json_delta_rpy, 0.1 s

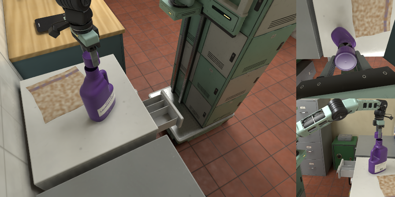R 816 178 1173, 0 0 -100, 21 -98 0, 57. Camera 886 746 1642, -29 -53 -80, -89 46 3

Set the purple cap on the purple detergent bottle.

{"arm": {"position": {"x": 0.8, "y": 0.3, "z": -5.8}, "grip": 0.43}}
